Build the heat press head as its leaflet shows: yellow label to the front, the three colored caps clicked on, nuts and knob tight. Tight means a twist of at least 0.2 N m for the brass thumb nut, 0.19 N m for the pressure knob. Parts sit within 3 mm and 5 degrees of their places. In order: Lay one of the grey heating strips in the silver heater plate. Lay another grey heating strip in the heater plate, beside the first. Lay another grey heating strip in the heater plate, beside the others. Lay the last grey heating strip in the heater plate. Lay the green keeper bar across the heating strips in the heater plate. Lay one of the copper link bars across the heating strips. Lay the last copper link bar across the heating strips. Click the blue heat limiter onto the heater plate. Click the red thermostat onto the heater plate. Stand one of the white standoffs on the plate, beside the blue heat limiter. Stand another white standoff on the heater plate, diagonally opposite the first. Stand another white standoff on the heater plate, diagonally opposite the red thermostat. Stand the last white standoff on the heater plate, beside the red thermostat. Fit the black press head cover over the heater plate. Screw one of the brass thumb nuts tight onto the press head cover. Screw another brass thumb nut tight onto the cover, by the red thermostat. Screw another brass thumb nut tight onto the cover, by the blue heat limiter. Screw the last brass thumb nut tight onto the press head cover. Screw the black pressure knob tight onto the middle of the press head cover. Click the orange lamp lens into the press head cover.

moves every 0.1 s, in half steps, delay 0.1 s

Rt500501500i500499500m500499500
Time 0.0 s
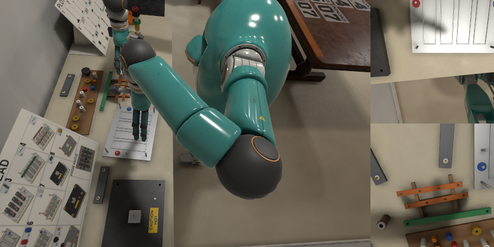C560 R455646404500600500489500401126t500425646i512574647m488574647e482575473 L484630327501600500512500599126t500575645i512426647m488426647e532567269

Rt500509500i500491500m500491500 L498498499500498500500
Rt500512500i500488500m500488500 L495498497501496498500
Rt500511500i500489500m500489500 L486494493501490494500
Rt500508499i500490499m500490499 L477490488501482489500
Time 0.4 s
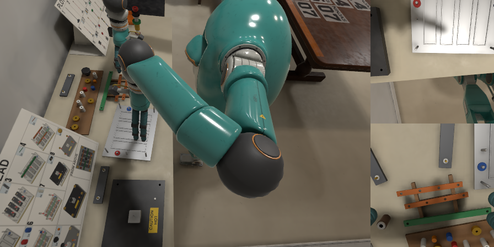C560 R455646404500600500489500401112t500435646i512564647m488564647e482575473 L484630326502600501509499600126t500575645i512426647m488426647e532566270

Rt500507500i500489500m500489500 L475494487502474488500
Rt500506500i500489500m500489500 L478506491505472487500
Rt500506500i500488500m500488500 L497522494509476482500
Rt500507500i500489500m500489500 L525538499515482479500
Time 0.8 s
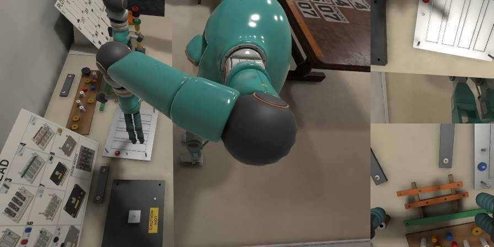C560 R455646404500600500489500401088t500444646i512550647m488550647e482575473 L480631324514599506489495599126t500575645i512426647m488426647e529553278

Rt500508500i500489500m500489500 L546544506521488477500
Rt500508500i500488500m500488500 L555544511524496479500
Rt500509500i500488500m500488500 L551538511524500483500e520630440
Rt500509500i500494500m500494500 L542532510523500487500e526644446
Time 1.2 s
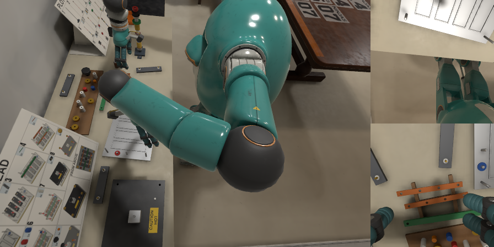C560 R455646404500600500489500401066t500453646i512536647m488536647e482575473 L491640326528593523483481597126t500575645i512426647m488426647e532572268

Rt500509500i500495500m500495500 L536528500522494491500
Rt500510500i500496500m500496500 L531526491523490494500
Rt500500499i500498500m500498500 L532528478525484495500e572590483
Rt500508498i500491498m500491498 L530528464527478496500e590578490
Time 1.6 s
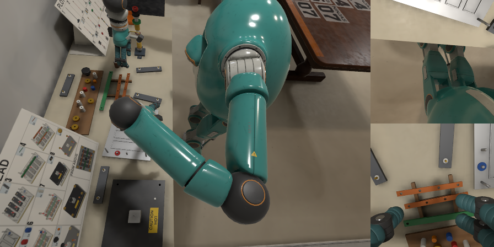C560 R455646404500600500489500401051t500463646i512531647m488531647e482575473 L498645325530586542474465590126t500575645i512426647m488426647e544597261

Rt500504500i500499500m500499500 L532528451527472496500e603582501
L533530445525468495500
Rt500502500i500501500m500501500 L537532442525464495500
Rt500502500i500502500m500502500 L539534441527464496500
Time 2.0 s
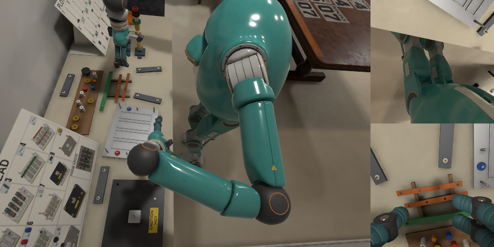C560 R455646404499600500489500401045t500467645i512529647m488529647e482574473 L504651315521576562456451575126t500575645i512426647m488426647e561610262

Ri500501500m500501500 L542536441526464498500
L545538444525466499500
L546540450529466501500
L545542456530466502500
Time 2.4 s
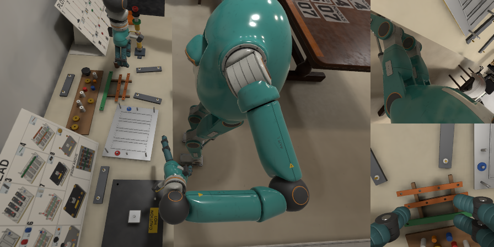C560 R455646404500600500489500401044t500469645i512530647m488530647e482575473 L514659302499558582437437545126t500575645i512426647m488426647e587623273

L543546461529466504500
L543548466529466506500
L542550472529468506500
L540554480529468508500
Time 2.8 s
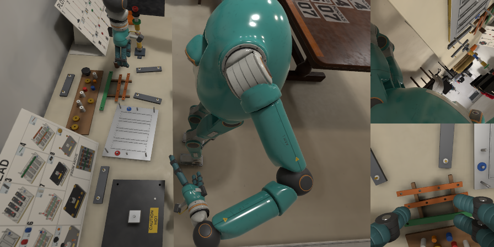C560 R455646404500600500489500401044t500469645i512530647m488530647e482575473 L523669295475537589432427512126t500575645i512426647m488426647e598632284

L536558487530468511500
L533562492528468510500
L528568499528466512500
L525572508528466512500
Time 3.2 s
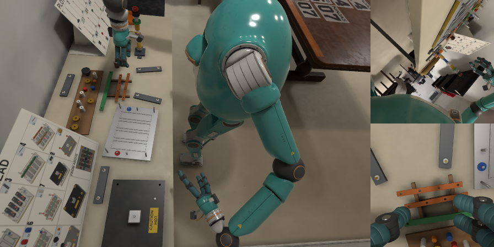C560 R455646404500600500489500401044t500469645i512530647m488530647e482575473 L529680293454517587439423482126t500575645i512426647m488426647e601640292

L521576515528466512500
L516578522526464511500
L512584533524464510500
L509588543523464507500
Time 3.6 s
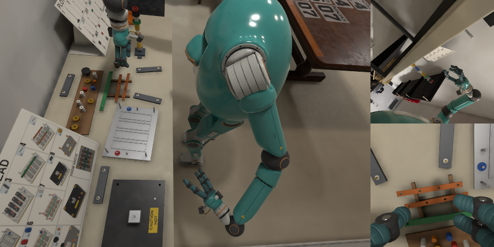C560 R455646404500600500489500401044t500469645i512530647m488530647e482575473 L533696296431494572455425452126t500575645i512426647m488426647e600652305

L503592551522464505500
L497592557521464502500
L494588564516468499500
L493586571513470496500
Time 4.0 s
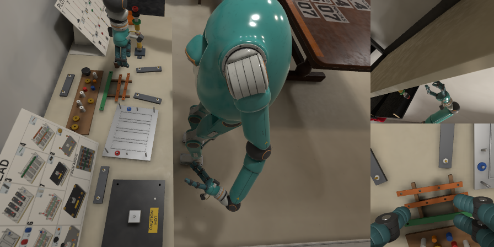C560 R455646404500600500489500401044t500469645i512530647m488530647e482575473 L532716307415481549474434430126t500575645i512426647m488426647e592663318

L491578570513474493500
L490562562509480491500
L493546548505488491500
L496532534502492492500
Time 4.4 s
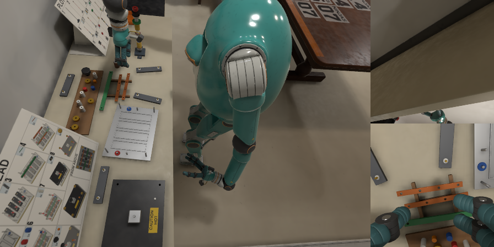C560 R455646404500600500489500401044t500469645i512530647m488530647e482575473 L530732322406482530485441420126t500575645i512426647m488426647e580671327

L499520520
L501510507
L500502500500500500500
hold
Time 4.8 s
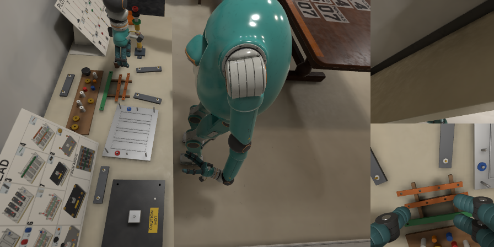C560 R455646404500600500489500401044t500469645i512530647m488530647e482575473 L530734325405484528486442420126t500575645i512426647m488426647e577672328

L500500500
R495504504501498503500
R486510509500496509500
R474518516499490515500
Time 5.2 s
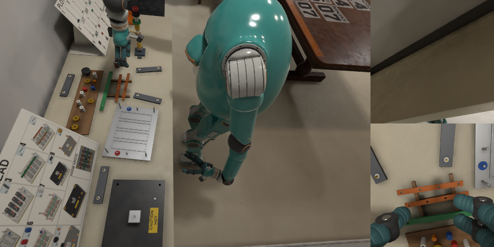C560 R454647405498600500490500401044t500469645i512530647m488530647e482575473 L530734325405484528486442420126t500575645i512426647m488426647e577672328

R464524522498486521500
R456530529496482529500
R450532531496476534500
R452526527495472536500
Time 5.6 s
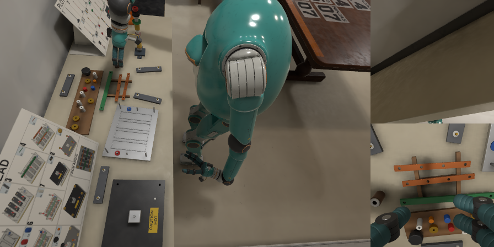C560 R443653410477597496505497400044t500469645i512530647m488530647e483577481 L530734325405484528486442420126t500575645i512426647m488426647e577672328

R459520524495470536500
R467512521492468537500
R473508518491468534500
R480502512490470533500
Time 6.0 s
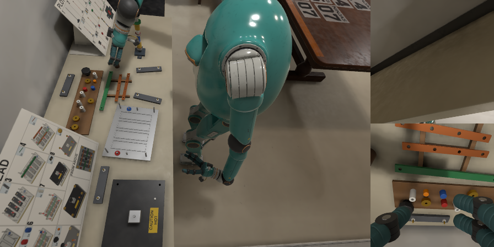C560 R436656414457589485526496404044t500469645i512530647m488530647e485580488 L530734325405484528486442420126t500575645i512426647m488426647e577672328

R488496510489470530500
R495488509487468529500
R501482507486468531500
R508476506486470531500
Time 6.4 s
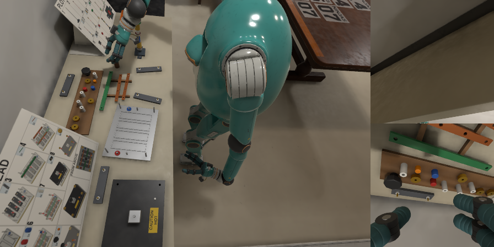C560 R433654416444575465549496413044t500469645i512530647m488530647e490583500 L530734325405484528486442420126t500575645i512426647m488426647e577672328

R514470507486468531500
R520460513485468533500
R526454516484470535500
R533446519486470536500
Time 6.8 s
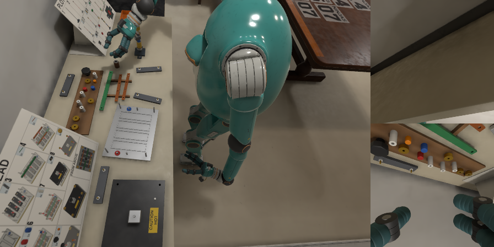C560 R437646417438556444568502427044t500469645i512530647m488530647e499588513 L530734325405484528486442420126t500575645i512426647m488426647e577672328

R537442524488470537500
R544436532491470538500
R550434537494470537500
R558434541499470538500
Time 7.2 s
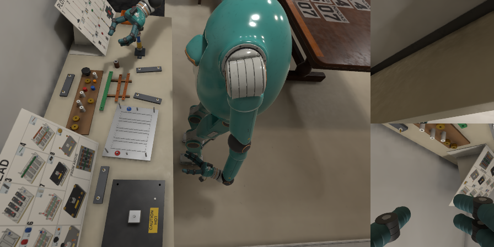C560 R447630424441532426581520445044t500469645i512530647m488530647e518591530 L530734325405484528486442420126t500575645i512426647m488426647e577672328

R564434542502470539500
R568438542508468538500
R571446541513468536500
R572452535517466532500
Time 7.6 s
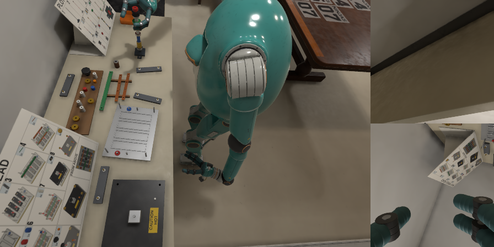C560 R460618432451522416582543463044t500469645i512530647m488530647e532589537 L530734325405484528486442420126t500575645i512426647m488426647e577672328

R572460530519464528500
R569468527523464525500
R567480523525464522500
R561490521529462517500
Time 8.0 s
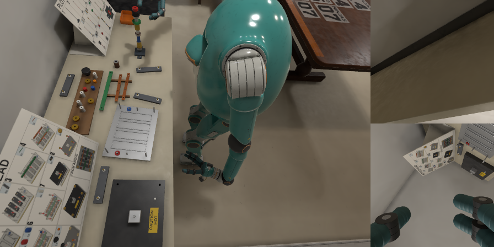C560 R477611439469528409577563493044t500469645i512530647m488530647e548579541 L530734325405484528486442420126t500575645i512426647m488426647e577672328

R554504521531462514500
R544516523533464510500
R535526525534466509500
R521534524536466509500
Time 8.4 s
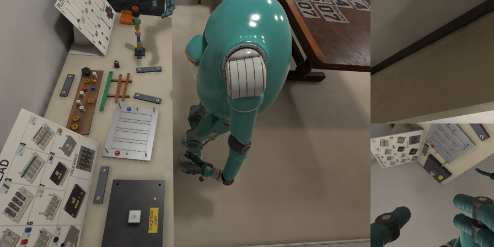C560 R488613444489547413567568529044t500469645i512530647m488530647e554573540 L530734325405484528486442420126t500575645i512426647m488426647e577672328

R511542522537466508500
R501548521537468508500
R493554519537470508500
R485558515537470510500
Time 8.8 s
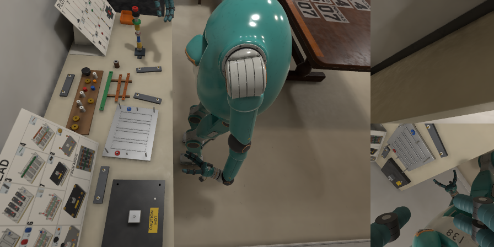C560 R491623449505569428551560561044t500469645i512530647m488530647e546576539 L530734325405484528486442420126t500575645i512426647m488426647e577672328

R477560510537468510500
R471560503537468512500
R468560497535470511500
R466558491534470513500
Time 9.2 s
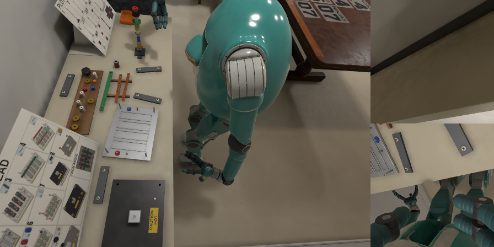C560 R485638451514588455527541587044t500469645i512530647m488530647e526583534 L529734325405484528486442420126t500575645i512426647m488426647e577672328

R463558488535470516500
R464554483534470517500
R464550479532470517500
R467544476529472517500
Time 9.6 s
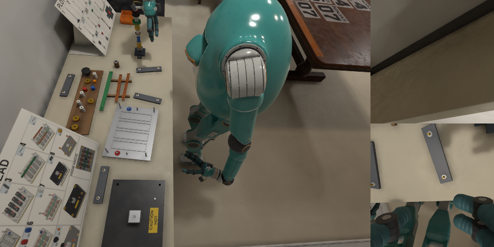C560 R476651449510598481502519598044t500469645i512530647m488530647e509588524 L530734325405484528486442420126t500575645i512426647m488426647e577672328

R472534476524476515500
R478526482519480512500
R484518487513486509500
R491510491508492506500
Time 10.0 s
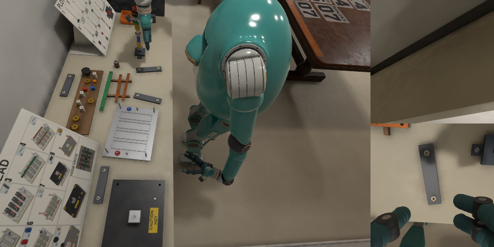C560 R471656445503600495486505599044t500469645i512530647m488530647e501590517 L530734325405484528486442420126t500575645i512426647m488426647e577672328

hold
hold
R502498501
R502488501
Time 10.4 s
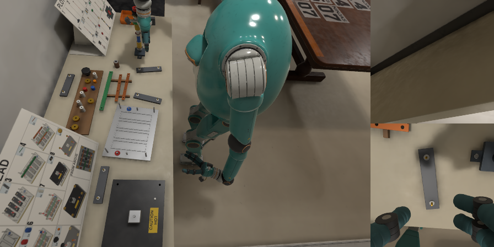C560 R471657444501600497484503599044t500469645i512530647m488530647e499590514 L530734325405484528486442420126t500575645i512426647m488426647e577672328

R500478500
R503486495e496486498
R507504490
R509528491500498500500
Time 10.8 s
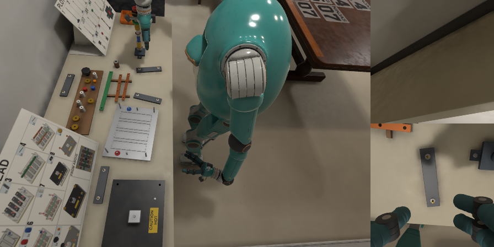C560 R471655444501600497484503599044t500469645i512530647m488530647e499588514 L530734325405484528486442420126t500575645i512426647m488426647e578672328

R505548494502496501500
R504572497502496501500
R501586498502496501500
R500586500502496501500
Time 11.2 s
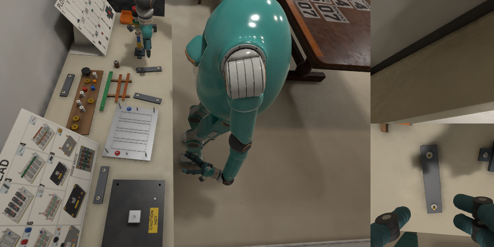C560 R472667443501600498482502598044t500469645i512530647m488530647e498593513 L530734325405484528486442420126t500575645i512426647m488426647e578672329

R500576500504496502500
R500558500
R500540500
R502520501499498502500
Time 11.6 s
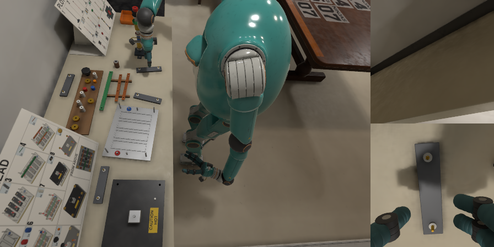C560 R472682442500600500480500598044t500469645i512530647m488530647e497603511 L530734325405484528486442420126t500575645i512426647m488426647e578672329

hold
R500500500
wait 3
R500502500
R498518495
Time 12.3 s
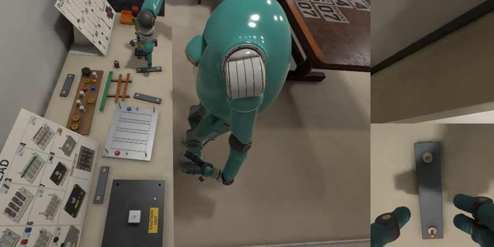C560 R472683442500600500479500598044t500469645i512530647m488530647e497604511 L530734325405484528486442420126t500575645i512426647m488426647e578672329

R497534492
R498542495
R498538499e498516490
R500532500
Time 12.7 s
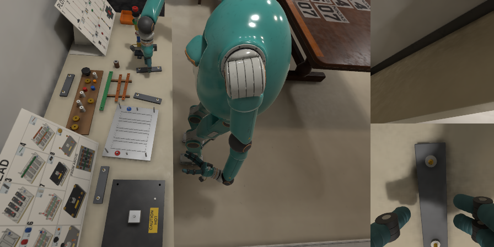C560 R472690441500600500479500598044t500469645i512530647m488530647e497608509 L530734325405484528486442420126t500575645i512426647m488426647e578672329

R500520500500500500500
R502512501
hold
hold
Rt500505500i500496500m500495500
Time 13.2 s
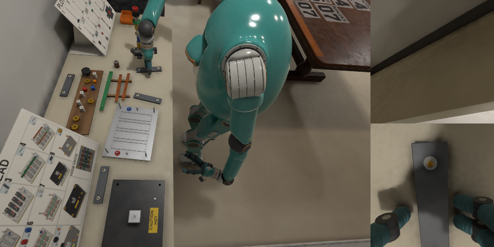C560 R472694441500600500479500598044t500469645i512529646m488530646e496610508 L530734325405484528486442420126t500575645i512426647m488426647e578672328

hold
hold
Rt500504500i500496500m500495500
Rt500504500i500496500m500496500
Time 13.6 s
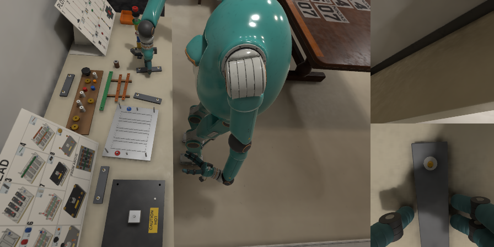C560 R472694441500600500479500598036t500473645i512527646m488526646e496610508 L530734325405484528486442420126t500575645i512426647m488426647e578672328

Rt500504500i500496500m500496500
Rt500504500i500496500m500501500
Rt500504500i500496500m500501500
Rt500504500i500501500
Rt500503499i500498499m500497499
Rt500508497i500493498m500492498
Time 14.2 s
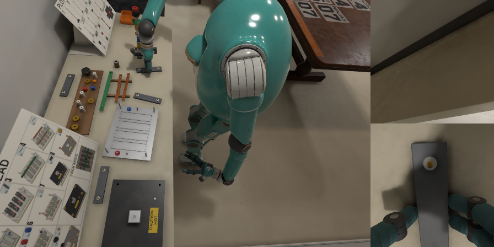C560 R472694441500600500479500598030t500477645i512524646m488525646e496610508 L530734325405484528486442420126t500575645i512426647m488426647e578672328

Rt500513495i500488497m500488497
R502496501t500514495i500488497
R502480501i500488497
R498456495
R498434486500502500500
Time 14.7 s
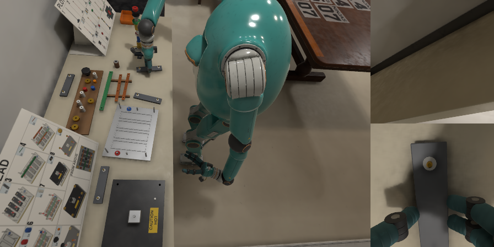C560 R472691441500600500479500598027t500478645i512522646m488522646e496609508 L530734325405484528486442420126t500575645i512426647m488426647e578672328

R496422469500506500500
R494424447500508500500
R492436424501508498500
R491452408501508498500
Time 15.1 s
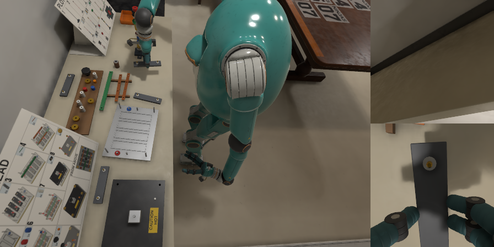C560 R471675433500600500483500599027t500478645i512522646m488522646e493602505 L530734325405484528486442420126t500575645i512426647m488426647e578672328

R490466398500510500500
R489478395500510500500
R490486393500510500500
R490494393499508502500
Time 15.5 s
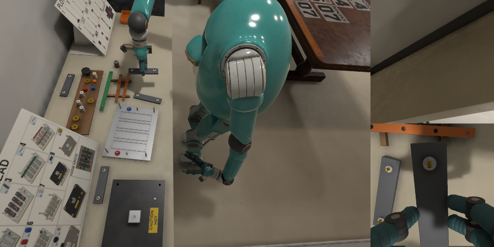C560 R469669411501600500490500599027t500478645i512522646m488522646e484601486 L530734325405484528486442420126t500575645i512426647m488426647e578672328

R488498392499508502500
R490500393500510500500
R490504393500510500500
R488510392499510502500
